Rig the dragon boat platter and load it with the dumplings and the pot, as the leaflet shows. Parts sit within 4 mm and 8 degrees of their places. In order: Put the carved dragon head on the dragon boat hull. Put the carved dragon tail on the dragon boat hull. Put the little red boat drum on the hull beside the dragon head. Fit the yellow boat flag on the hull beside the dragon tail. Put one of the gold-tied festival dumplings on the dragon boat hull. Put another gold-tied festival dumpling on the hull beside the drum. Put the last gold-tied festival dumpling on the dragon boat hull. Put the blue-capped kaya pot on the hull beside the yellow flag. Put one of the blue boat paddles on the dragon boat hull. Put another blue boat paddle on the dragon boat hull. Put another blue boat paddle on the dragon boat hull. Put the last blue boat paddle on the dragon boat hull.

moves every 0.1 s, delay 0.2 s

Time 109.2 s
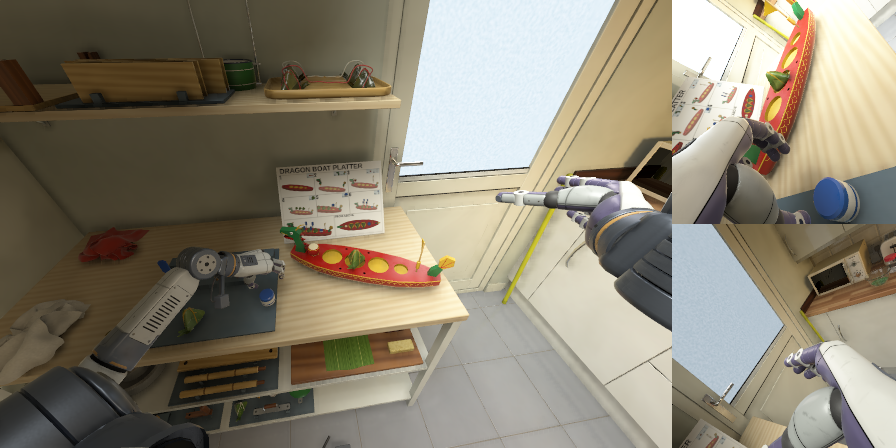C538 R571543329470533589595499532096t515488623i521606624m504606625r487607622l472604602e631551242 L439641364502595531412517455063t515492624i523414625m507414625r490460566l479461560e388612265 E524538

L447495476500495502500
L447495476500496502500
L447494477500496502500
L447494477501496502500
L450496478500496502500
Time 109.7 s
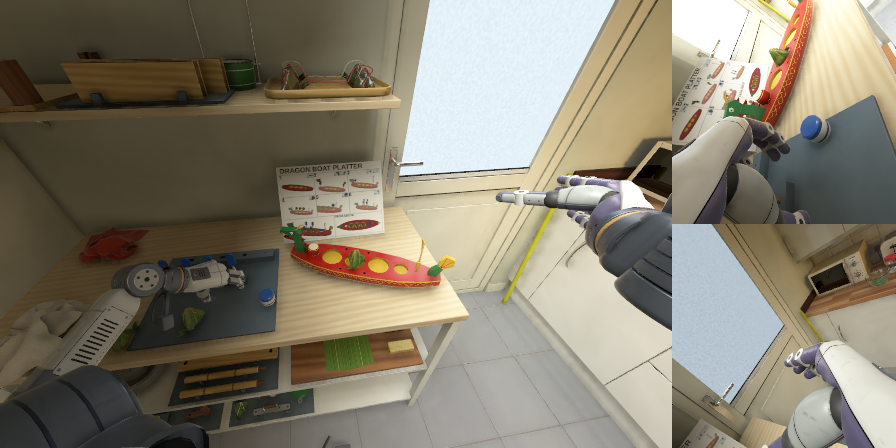C538 R571543329470533589595499532096t515488623i521606624m504606625r487607622l472604602e631551242 L413639351497595532415515449063t515492624i523414625m507414625r490460566l479461560e383607246 E524538

L457502482500496502500
L465508487
L479514494
L490516499500499500500
L498512502
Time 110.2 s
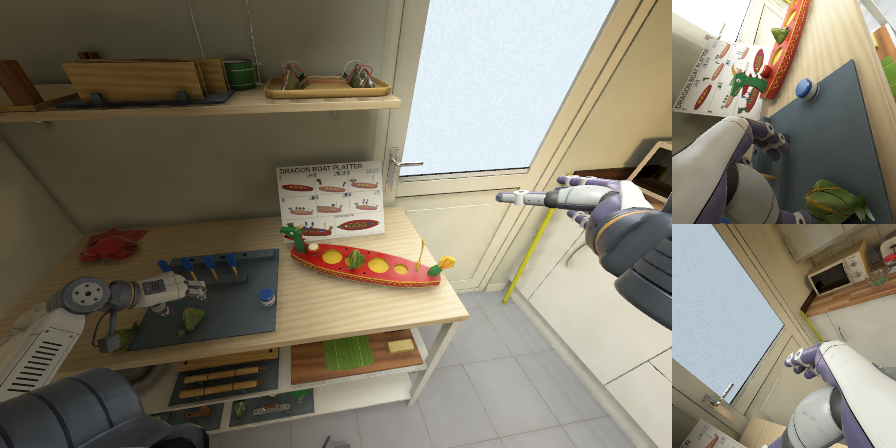C538 R571543329470533589595499532096t515488623i521606624m504606625r487607622l472604602e631551242 L394640343493594533418514445063t515492624i523414625m507414625r490460566l479461560e384606237 E524538

hold
hold
hold
L500505500500499500500
L499511501500497500500
L499518502500496500500
